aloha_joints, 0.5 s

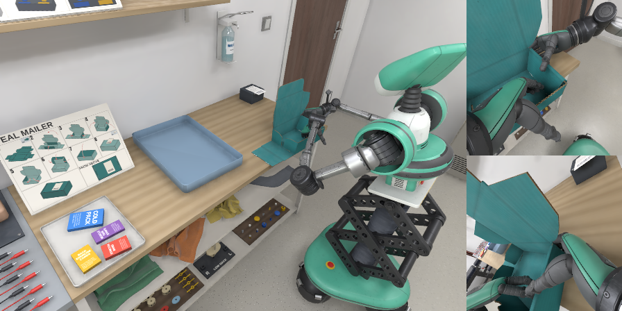R joints 33 43 -24 96 103 -50 31, 549 -107 841, -21 94 -27, 96 15 -22, 96, tips 21 -12 123, 22 106 124, 4 106 126, -12 107 121, -28 104 102. L joints 53 29 -54 118 48 -74 57, 429 -63 814, -30 -40 -86, -92 36 15, 96, tips 16 12 123, 21 -106 124, 4 -106 126, -10 -107 121, -28 -104 102. Torso joints 168. Base. Camera -104 1180 1643, 53 -59 -61, -72 -70 5
[0.919, 0.508, -0.946, 2.060, 0.842, -1.293, 1.003, 1.00, 0.016, 0.012, 0.123, 0.021, -0.106, 0.124, 0.004, -0.106, 0.126, -0.010, -0.107, 0.121, -0.028, -0.104, 0.102, 0.584, 0.757, -0.423, 1.676, 1.790, -0.869, 0.535, 1.00, 0.021, -0.012, 0.123, 0.022, 0.106, 0.124, 0.004, 0.106, 0.126, -0.012, 0.107, 0.121, -0.028, 0.104, 0.102, 0.168, 0.000, 0.000, 0.000]

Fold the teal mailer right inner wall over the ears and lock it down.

[0.919, 0.500, -0.947, 2.038, 0.870, -1.299, 0.993, 1.00, 0.016, 0.012, 0.123, 0.022, -0.106, 0.124, 0.003, -0.107, 0.126, -0.015, -0.107, 0.122, -0.028, -0.104, 0.102, 0.510, 0.895, -0.300, 1.743, 1.806, -0.860, 0.518, 0.96, -0.004, -0.003, 0.122, 0.022, 0.106, 0.125, 0.004, 0.106, 0.126, -0.012, 0.107, 0.121, -0.028, 0.103, 0.102, 0.167, 0.000, 0.000, 0.000]
